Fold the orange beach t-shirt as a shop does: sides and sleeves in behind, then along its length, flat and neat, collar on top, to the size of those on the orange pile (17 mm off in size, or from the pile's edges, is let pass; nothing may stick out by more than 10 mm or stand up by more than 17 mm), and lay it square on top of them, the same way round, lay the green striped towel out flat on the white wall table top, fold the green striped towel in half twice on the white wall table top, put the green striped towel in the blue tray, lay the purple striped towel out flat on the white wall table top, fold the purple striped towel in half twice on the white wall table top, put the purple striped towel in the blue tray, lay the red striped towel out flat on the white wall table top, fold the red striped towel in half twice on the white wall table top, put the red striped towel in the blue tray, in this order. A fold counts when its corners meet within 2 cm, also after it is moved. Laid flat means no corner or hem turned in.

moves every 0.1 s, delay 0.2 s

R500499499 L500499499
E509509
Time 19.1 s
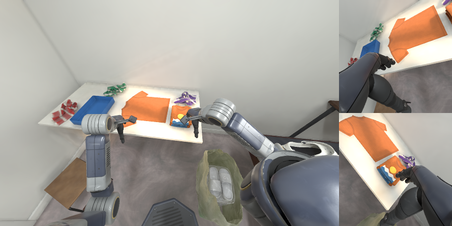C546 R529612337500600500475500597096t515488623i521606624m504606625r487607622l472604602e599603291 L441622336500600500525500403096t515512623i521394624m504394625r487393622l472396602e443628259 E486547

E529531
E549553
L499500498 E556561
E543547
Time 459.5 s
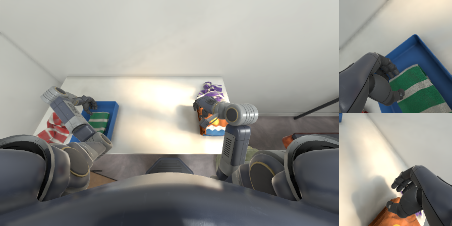C562 R538625320496600508458491590030t515524624i521569626m504569626r487570621l473572609e554629238 L377660343501596471500471404034t514478624i521429625m504428626r488428621l473426609e426620276 E500562

L500509508496500500500
L501503503
hold
hold
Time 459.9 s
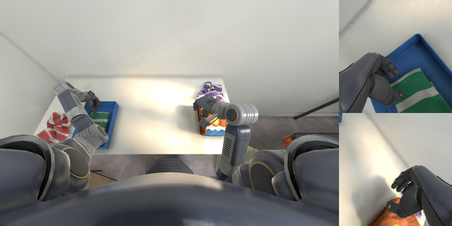C562 R538625320496600508458491590030t515524624i521569626m504569626r487570621l473572609e554629238 L377666348500592462500462408034t514478624i521429625m504428626r488428621l473426609e422614284 E500562

hold
L500502499
L500505499
L501509498
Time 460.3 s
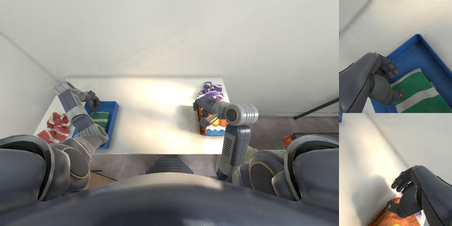C562 R538625320496600508458491590030t515524624i521569626m504569626r487570621l473572609e554629238 L377666349500593462500462407034t514478624i521429625m504428626r488428621l473426609e422614284 E500562

L501512498
L501514499
L501515499
L501514499
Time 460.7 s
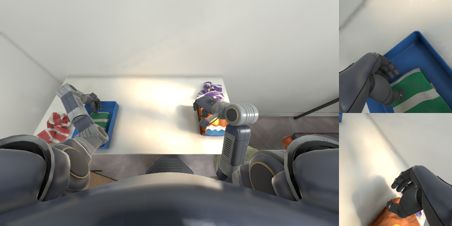C562 R538625320496600508458491590030t515524624i521569626m504569626r487570621l473572609e554629238 L377671348500593462500462407034t514478624i521429625m504428626r488428621l473426609e422615283 E500562

L501513499
L500510499
L500506499
L501502499
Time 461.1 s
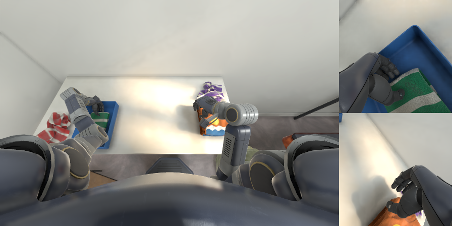C562 R538625320496600508458491590030t515524624i521569626m504569626r487570621l473572609e554629238 L377678348500593462500462407034t514478624i521429625m504428626r488428621l473426609e422615283 E500562

L501500499
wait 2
L501500497t501495500i500504500m500506499r500504500l500505500
L501500495
L501500494t500495500i500504500m500505500r500504500l500505500
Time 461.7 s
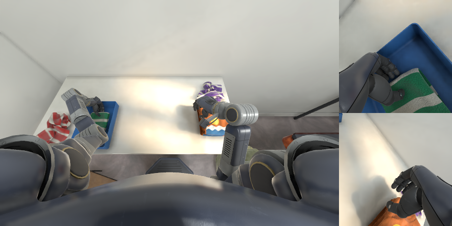C562 R538625320496600508458491590030t515524624i521569626m504569626r487570621l473572609e554629238 L377679348500593462500462407034t514478624i521429625m504429626r488428621l473426609e422615284 E500562

L501500494t500496500i500504500m500504500r500504500l500505500
L501500494t500496500i500504500m500504500r500504500l500505500
L500500495t500496500i500504500m500505500r500504500l500505500
Lt500496500i500504500m500505500r500504500l500505500
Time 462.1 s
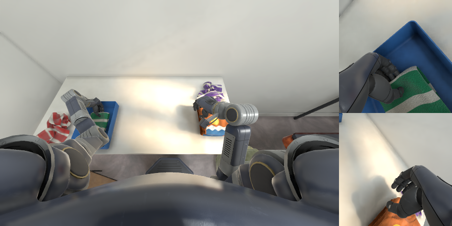C562 R538625320496600508458491590030t515524624i521569626m504569626r487570621l473572609e554629238 L377679346500593462500462407022t515472624i521434625m504435625r488434621l472433609e422616282 E500562

L501500498t500495500i500504500m500505500r500504500l500506500
Lt500495500i500505500m500505500r500504500l500506500
Lt500494500i500505500m500505500r500504500l500506500
Lt500493500i500505500m500506500r500504500l500506500
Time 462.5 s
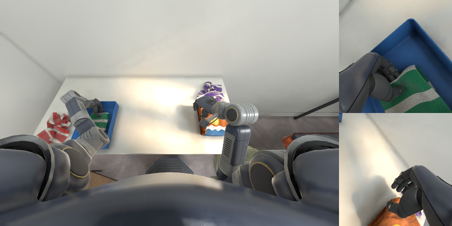C562 R538625320496600508458491590030t515524624i521569626m504569626r487570621l473572609e554629238 L377679345500593462500462407015t515469625i521439625m504440625r488439621l472440609e423616281 E500562

Lt500491499i500506500m500506499r500504500l500506500
Lt500496499i500506500m500507499r500504500l501506500
Li500507499m500507499r500504500
Li500508498m500507499r500504500
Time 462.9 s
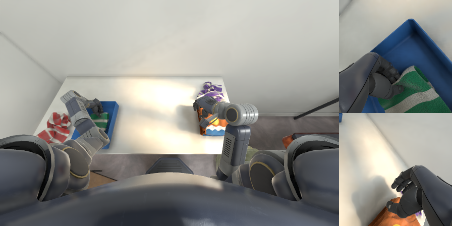C562 R538625320496600508458491590030t515524624i521569626m504569626r487570621l473572609e554629238 L377679345500593462500462407009t515468626i521444626m504445626r488444621l472447610e423616281 E500562

Lt500484496m500503498r500507500
Lt502469490i499513495m501506496
Lt504456481i498519491m501509494
Lt505455477i497522489m501511493
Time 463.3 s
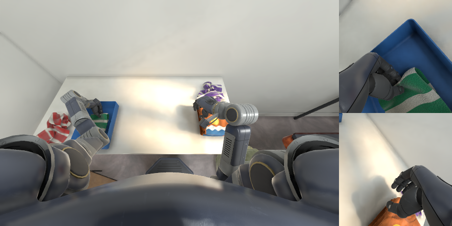C562 R538625320496600508458491590030t515524624i521569626m504569626r487570621l473572609e554629238 L377679345500593462500462407006t515470626i521448626m504450626r488449622l473451610e423616281 E500562

Lt505456477
hold
hold
Lm502512494
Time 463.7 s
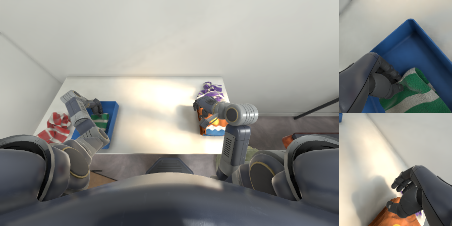C562 R538625320496600508458491590030t515524624i521569626m504569626r487570621l473572609e554629238 L377679345500593462500462407003t515466626i522448626m503449625r488452622l473451610e422616282 E500562

L501498499501500500500
L501493499502500500500
L500486498503500501500
L500478498504500500500t505457478
L501471497506500500500
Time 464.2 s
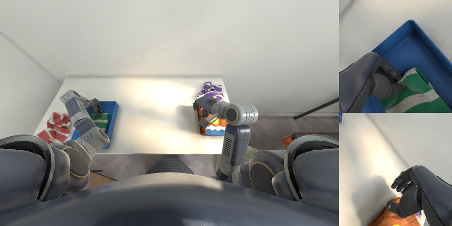C562 R538625320496600508458491590030t515524624i521569626m504569626r487570621l473572609e554629238 L377678345500593463500463407002t515466626i522448626m501450625r488453622l473451610e423617281 E500562

L501467496507500500500e501505491
L501466495507500500500t505456478i496524489m504512494
L500465495507500500500
L500466494507502500500i496525488
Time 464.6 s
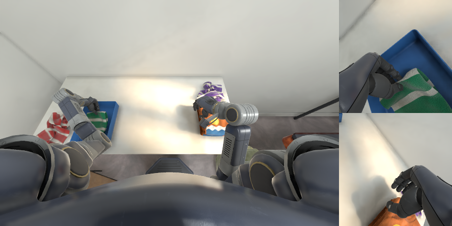C562 R538625320496600508458491590030t515524624i521569626m504569626r487570621l473572609e554629238 L377667345500596471500471404002t515466626i522447626m501449626r488453622l473451610e425619277 E500562

L500466491508505499500t504456477m500514493
L501467489508507499500
L501470488507508499500
L500475488506508499500
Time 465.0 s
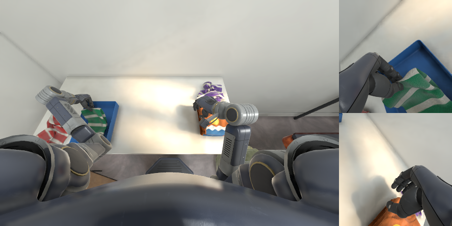C562 R538625320496600508458491590030t515524624i521569626m504569626r487570621l473572609e554629238 L377652342499598483496483402002t516465626i522447626m505448626r488453622l473451610e425620275 E500562

L500481491504507499500t505456477
L500487493503505500500i496526488
hold
hold
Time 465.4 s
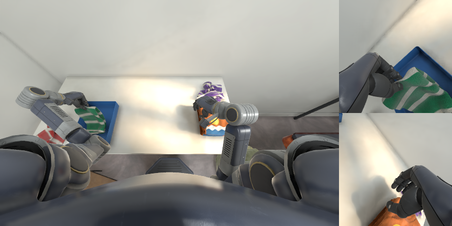C562 R538625320496600508458491590030t515524624i521569626m504569626r487570621l473572609e554629239 L377641339499600492485492402001t516464626i522447627m501449626r488453622l473451610e423620274 E500562

hold
hold
hold
hold
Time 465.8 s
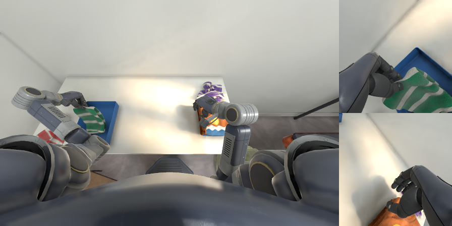C562 R538625320496600508458491590030t515524624i521569626m504569626r487570621l473572609e554629238 L377640338498600493483493402001t516465626i522447626m501449626r488453622l473451610e423620274 E500562

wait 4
L501496498501503499500
L501492497502505499500
L502488495503508499500
L502486494504511499500
L502485494504513499500
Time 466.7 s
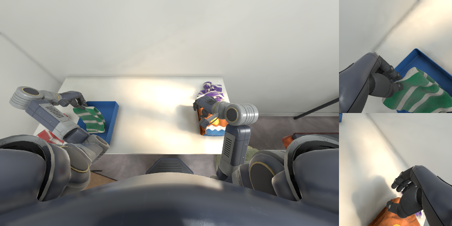C562 R538625320496600508458491590030t515524624i521569626m504569626r487570621l473572609e554629238 L377639337499600494479494402001t516465626i522447626m501449626r488453622l473451610e422620274 E500562

L503484494504515499500
L504484494504515498500
L504486494504515498500
L504487494503515498500
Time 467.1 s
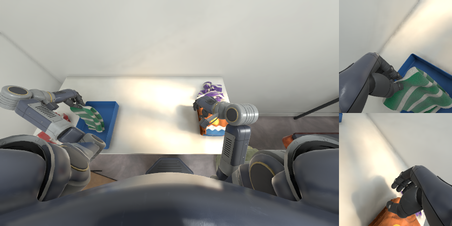C562 R538625320496600508458491590030t515524624i521569626m504569626r487570621l473572609e554629238 L378632336500600501460501408001t517464626i522447627m501450626r488453622l473451610e419618275 E500562

L504489495502515498500
L505492496501515499500
L505494496501515500500e486493495
L506497496501516500500e480493486
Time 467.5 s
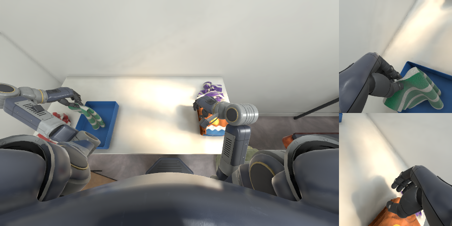C562 R538625320496600508458491590030t515524624i521569626m504569626r487570621l473572609e554629238 L379627334504600505441506420001t517464626i522446627m501450626r488453621l473451610e414614277 E500562

L506499496500516499500e478492484
L506499496500517499500e478490486
L506499496500518500500e478487488
L506499496500518501500e479486489
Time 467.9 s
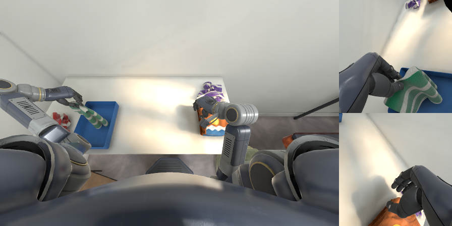C562 R538625320496600508458491590030t515524624i521569626m504569626r487570621l473572609e554629238 L382626332505600504423507436000t518464626i522446627m502450626r488453621l473451610e407611272 E500562

L507499497500518501500e480485491
L508499497500518500500e482484494
L509499497500517500500e484484496
L510499497500515501500e487486497
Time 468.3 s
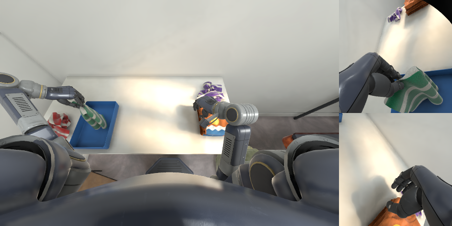C562 R538625320496600508458491590030t515524624i521569626m504569626r487570621l473572609e554629238 L384626331505600503409506460000t519464626i522446627m502451626r488453621l473451610e397605267 E500562

L510499498500514501500e490488499
L512498499500512501500e493491500
L514498499500509501500e495494500
L517500499500507502500e497497497
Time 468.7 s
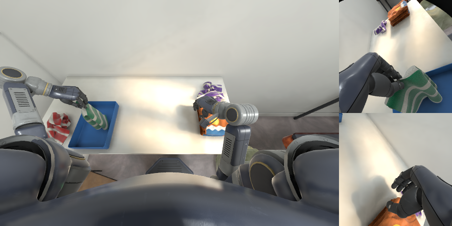C562 R538625320496600508458491590030t515524624i521569626m504569626r487570621l473572609e554629238 L388626330505600501402505483000t519463626i522446627m502451626r488453621l473451610e392599266 E500562

L521502498500506503500e498499495
L528505498500505505500e498500493
L533508499500504506500e497499492
L535509499500503505500e495496492
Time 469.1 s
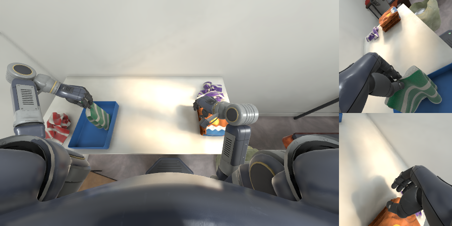C562 R538625320496600508458491590030t515524624i521569626m504569626r487570621l473572609e554629238 L395627330502600500400502495000t520463626i522446627m502451626r488453621l473451610e390598264 E500562

L533508499500502505500e495495494
L527506499500501504500e498498498
L519505499500500503500
L511503499
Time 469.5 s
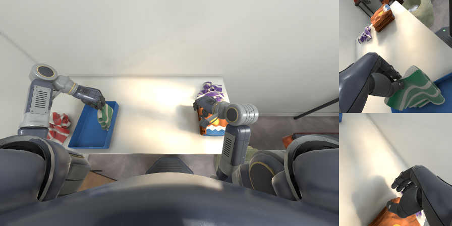C562 R538625320496600508458491590030t515524624i521569626m504569626r487570621l473572609e554629239 L408631330493600500400493500000t520463626i522446627m502452626r488453621l473451610e388596261 E500562

L504500499
hold
hold
hold
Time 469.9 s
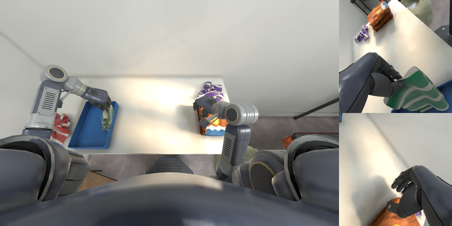C562 R538624320496600508458491590030t515524624i521569626m504569626r487570621l473572609e554629239 L413632330490599500401490500000t520464626i522446627m502452626r488453621l473451610e389597261 E500562

hold
hold
hold
hold
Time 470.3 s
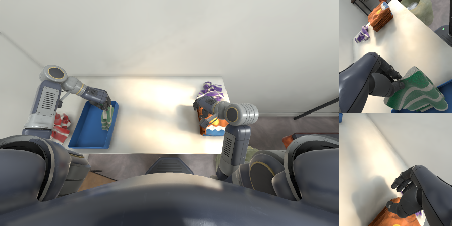C562 R538624320496600508458491590030t515524624i521569626m504569626r487570621l473572609e554629239 L413632330490600500400490500000t520464626i522446627m502452626r488453621l473451610e389597261 E500562

L501499499500500501500
L503500499
L509503499500501502500
L515506499500501503500
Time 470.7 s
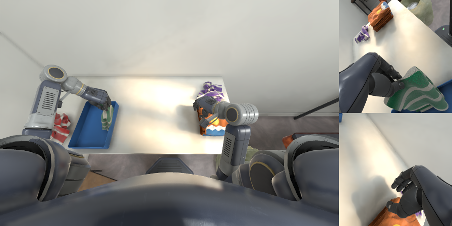C562 R538624320496600508458491590030t515524624i521569626m504569626r487570621l473572609e554629239 L413632330490599500401490500000t520464626i522446627m502452626r488453621l473451610e389597261 E500562

L521509499501500504500
L526512499501500504500
L529514499500500505500
L531515499500500505500
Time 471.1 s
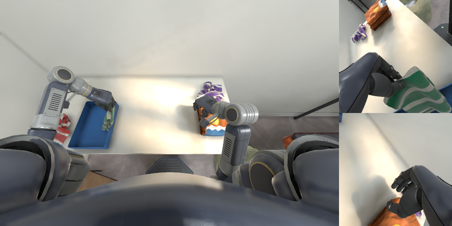C562 R538624320496600508458491590030t515524624i521569626m504569626r487570621l473572609e554629239 L419635330486599500401486500000t520464626i522446627m502452626r488453621l473451610e390599261 E500562

L531515499500500504500m503511494e507506506
L531516499500500504500
L531516498500500504500
L531516498500500504500
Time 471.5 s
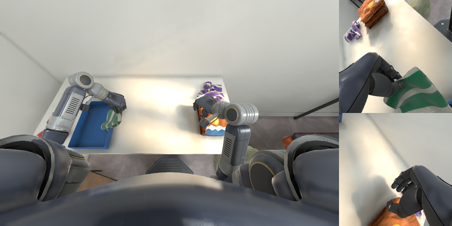C562 R538624320496600508458491590030t515524624i521569626m504569626r487570621l473572609e554629239 L431642330479598500402479500000t520464626i522446627m503452626r488453621l473451610e394603264 E500562

L530516499501500503500
L530516499501500503500
L530517499500500503500
L528516499500500502500
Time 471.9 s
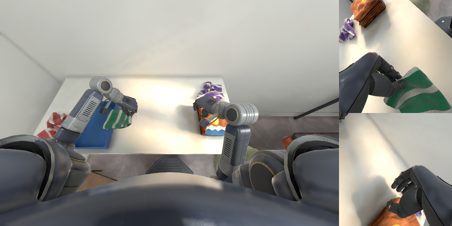C562 R538625320496600508458491590030t515524624i521569626m504569626r487570621l473572609e554629238 L444649330474596500404474500000t520464626i523447627m506451626r488453621l473451610e399607267 E500562

L526515499500500502500
L522512499e508502509
L516509499
L510506499
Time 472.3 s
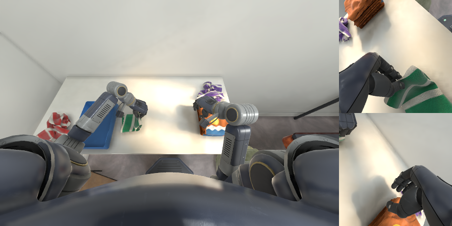C562 R538625320496600508458491590030t515524624i521569626m504569626r487570621l473572609e554629238 L456657330470595500405470500000t520464626i523447627m506451626r488453621l473451610e404610272 E500562

L505503499501500501500
L501500499
hold
hold
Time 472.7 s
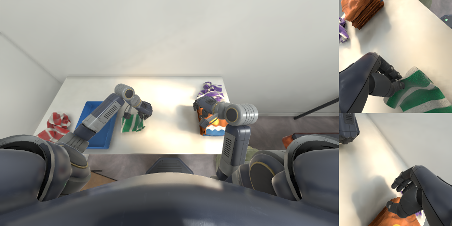C562 R538625320496600508458491590030t515524624i521569626m504569626r487570621l473572609e554629238 L461660330469595500405469500000t520464626i523447627m506451626r488453621l473451610e406610274 E500562

hold
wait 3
L504502499
L510505499500500501500
L517508499
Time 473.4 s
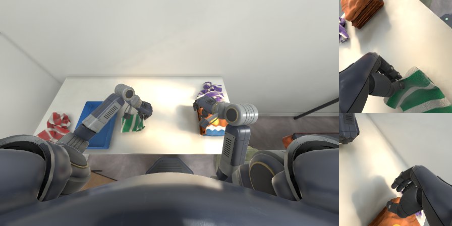C562 R538625320496600508458491590030t515524624i521569626m504569626r487570621l473572609e554629238 L461660330469595500405469500000t520464626i523447627m506451626r488453621l473451610e406610273 E500562

L522510499500500502500
L526513499500500502500
L528515499500500502500
L528515499500500502500
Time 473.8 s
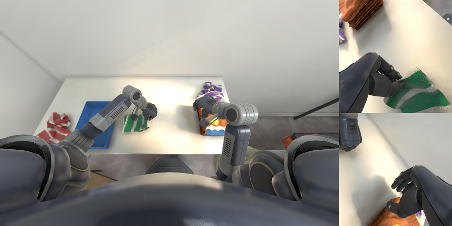C562 R538625320496600508458491590030t515524624i521569626m504569626r487570621l473572609e554629238 L469664330467594500406467500000t520464626i523447627m506451626r488453621l473451610e409612276 E500562

L528515499501500502500
L527516499
L527516499500500501500
L525514499e516499514
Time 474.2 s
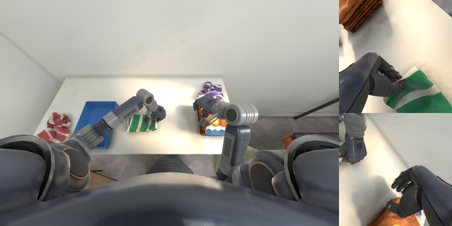C562 R538625320496600508458491590030t515524624i521569626m504569626r487570621l473572609e554629238 L481671330464593500407464500000t520464626i522447627m506451626r488453621l473451610e417613282 E500562

L522513499501500501500e514499512
L516510499
L512507499
hold
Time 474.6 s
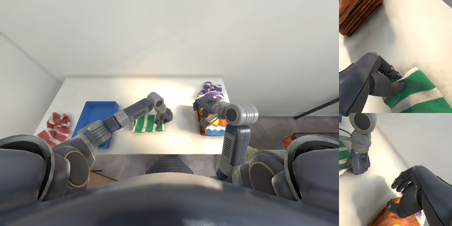C562 R538625320496600508458491590030t515524624i521569626m504569626r487570621l473572609e553629238 L491678330462593500407462500000t520464626i522447627m506451626r488453621l473451610e424613288 E500562

L502501498
hold
hold
Lt500457478l500499500
L500499499t498469486i497516493m499504496r499494501l499495500
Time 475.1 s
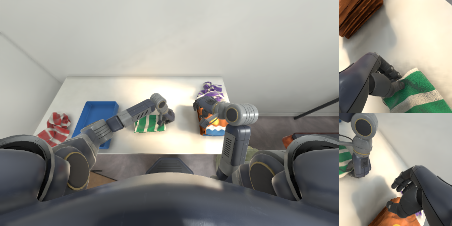C562 R538625320496600508458491590030t515524624i521569626m504569626r487570621l473572609e554629238 L493679330462593500407462500000t520464626i522447627m506451626r488453621l473451610e426613289 E500562

L500498499t496493495i499496499m498488500r499487501l497482501
L500498500t495512499i499485499m499476502r499478501l499477500
L499498500t495516499i500484499m500482500r500483500l501484499
Lt496517500i500485498m500488498r501492499l502492499
Lt499507500i500495499m500497498r501495499l501496500
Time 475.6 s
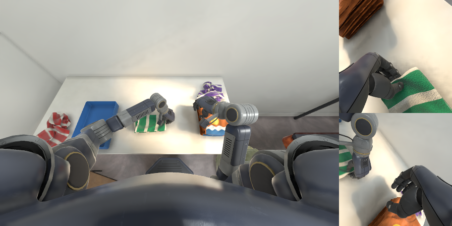C562 R538625320496600508458491590030t515524624i521569626m504569626r487570621l473572609e553629238 L493678330462593500407462500010t518464624i521440626m504438627r487440622l470435610e426613289 E500562

Lt500501500
Lm500501500l500499500
hold
Lt500499500i500501500
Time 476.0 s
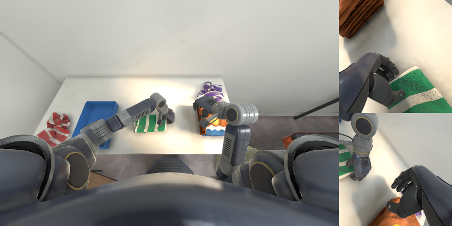C562 R538625320496600508458491590030t515524624i521569626m504569626r487570621l473572609e553629238 L493678330463593500407463500036t515479624i521428625m504428625r488429622l472426610e426613289 E500562

hold
L500498499
L499492499
L497485500500500499500
L492479501500500497500
L487477502500500495500
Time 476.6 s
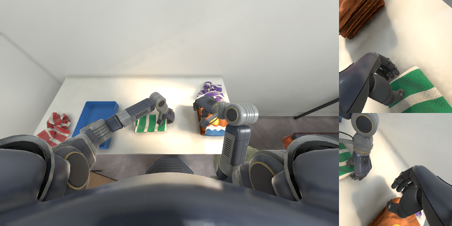C562 R538625320496600508458491590030t515524624i521569626m504569626r487570621l473572609e553629238 L493676330463593500407463500034t515478624i521429625m504428625r488428622l472426609e426613289 E500562

L478478504500500494500
L470481505499500492500
L462485506499500491500e476499479
L458488507500500490500e477499477
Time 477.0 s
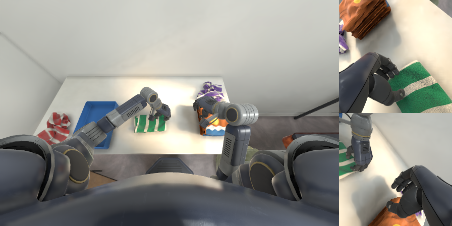C562 R538625320496600508458491590030t515524624i521569626m504569626r487570621l473572609e553629238 L486667332470596501404470500034t515478624i521429625m504428625r488428622l472426609e420613285 E500562

L457492506500500489500e481501476
L458496505500500489500e486501478
L459499505500500490500e489500481
L460500504500500490500e491499485
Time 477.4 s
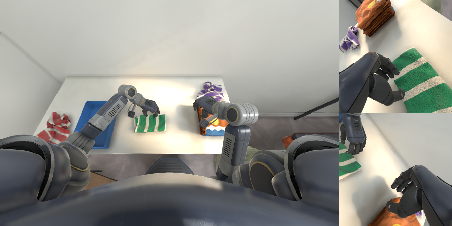C562 R538625320496600508458491590030t515524624i521569626m504569626r487570621l473572609e554629238 L468662335487599500401487500034t515478624i521429625m504428625r488428622l472426609e410613275 E500562

L463501503500500490500
L467502503500500491500
L474502502500500493500
L482502501499500495500
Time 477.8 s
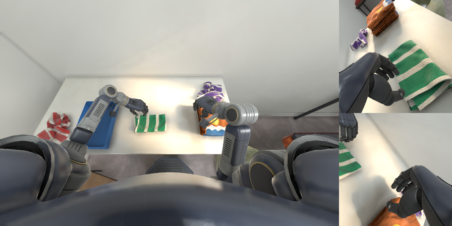C562 R538625320496600508458491590030t515524624i521569626m504569626r487570621l473572609e554629238 L452663337502600501400502500034t515478624i521429625m504428625r488428622l472426609e406613267 E500562

L491501500
hold
hold
Li500499501
